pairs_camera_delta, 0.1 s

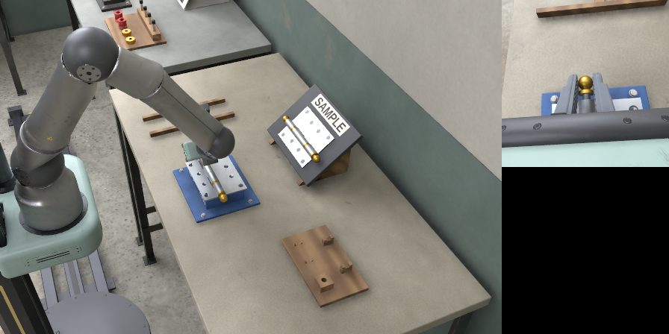R -137 -45 1494, -28 5 96, 92 -26 28, 18. Base. Camera 1037, 1 -74 -68

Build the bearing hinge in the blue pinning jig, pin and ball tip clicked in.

position x=+4 y=+5 z=-6 rotation rx=-0.1 ry=+0.1 rz=-0.1 grip=-18 | base forward=+0 left=+0 turn_left=+0.0
